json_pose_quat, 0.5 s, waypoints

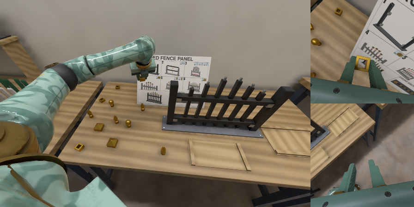R 408 -463 394, 50 0 -86, 0 -100 0, 28. L 594 426 207, 31 39 -87, 79 -61 1, 28. Base. Head 35 44. Camera 179 48 551, 59 42 -69, 58 -82 0
{"right": {"position": [0.408, -0.463, 0.394], "rotation": [0.001, 0.966, 0.000, 0.260], "gripper": 0.028}, "left": {"position": [0.594, 0.426, 0.207], "rotation": [0.110, -0.867, -0.426, -0.234], "gripper": 0.028}, "base": [0.000, 0.000, 0.000], "head": [0.616, 0.764]}

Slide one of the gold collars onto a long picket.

{"right": {"rotation": [0.000, 0.966, 0.000, 0.260]}, "left": {"position": [0.609, 0.250, 0.298], "rotation": [0.089, -0.903, -0.344, -0.241], "gripper": 0.018}}
